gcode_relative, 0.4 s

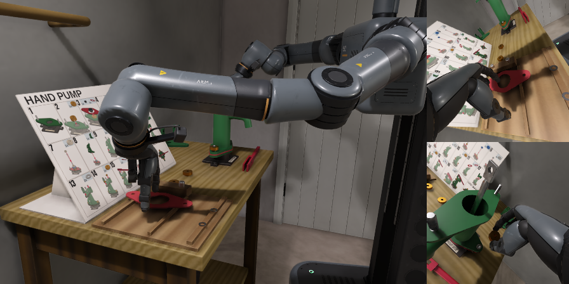R 500 -65 144, -3 7 -100, 100 2 -3, 12, tips 17 27 123, 25 66 125, 6 45 64, -13 42 57. L 610 428 46, 0 0 -100, -22 98 0, 49, tips 17 -2 124, 28 -91 125, 6 -44 75, -13 -40 67. Base. Camera 395 1017 326, 13 -96 -26, -99 -14 1

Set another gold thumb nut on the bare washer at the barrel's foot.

T1 G91 G1 X-9.3 Y5.1 Z-48.1 A-0.1 B0.0 C1.0 S0.0
